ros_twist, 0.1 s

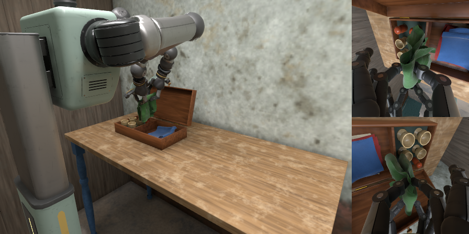R 476 206 212, 35 47 -81, -18 88 44, 0, tips 0 -10 146, 23 80 145, 0 7 148, -23 78 145. L 557 207 215, -15 47 -87, -8 -88 -47, 0, tips 0 10 143, 23 -78 145, 0 -8 144, -23 -77 145. Base. Camera -284 -737 520, 71 63 -32, 66 -75 -2

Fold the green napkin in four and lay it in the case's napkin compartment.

right_twist: {linear: {x: 0.000, y: 0.000, z: 0.000}, angular: {x: 0.00, y: 0.00, z: 0.00}}
right_gripper: {position: 0.000}
right_thumb: {thumb_x: 0.000, thumb_y: 0.000, thumb_z: 0.000}
right_index: {index_x: 0.000, index_y: 0.000, index_z: 0.000}
right_middle: {middle_x: 0.000, middle_y: 0.000, middle_z: 0.000}
right_ring: {ring_x: 0.000, ring_y: 0.000, ring_z: 0.000}
left_twist: {linear: {x: 0.000, y: 0.000, z: 0.000}, angular: {x: 0.00, y: 0.00, z: 0.00}}
left_gripper: {position: 0.000}
left_thumb: {thumb_x: 0.000, thumb_y: 0.000, thumb_z: 0.000}
left_index: {index_x: 0.000, index_y: 0.000, index_z: 0.000}
left_middle: {middle_x: 0.000, middle_y: 0.000, middle_z: 0.000}
left_ring: {ring_x: 0.000, ring_y: 0.000, ring_z: 0.000}
cmd_vel: {linear: {x: 0.000, y: 0.000}, angular: {z: 0.00}}
